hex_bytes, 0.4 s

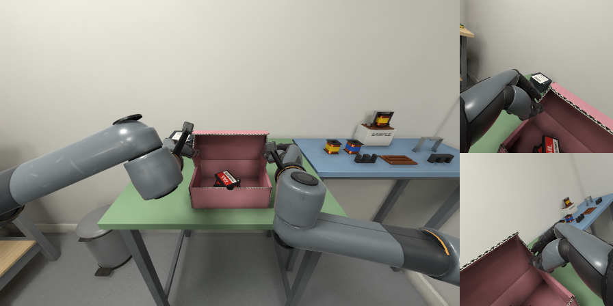R 113 246 432, -45 37 82, 83 -16 53, 2, tips 19 37 124, 24 58 126, 6 53 124, -14 43 56. L -110 243 438, 48 49 73, 81 7 -58, 3, tips 19 -37 123, 24 -59 126, 6 -54 125, -13 -42 57. Base. Head 0 30. Camera 412, 0 49 87, 100 0 0

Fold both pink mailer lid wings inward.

5EE7237EB7C09D5655FE88008008008008008008008008008008008005EE8A88387CE8BE8CBFFF8008008008008008008008008008008008008018007FD800800
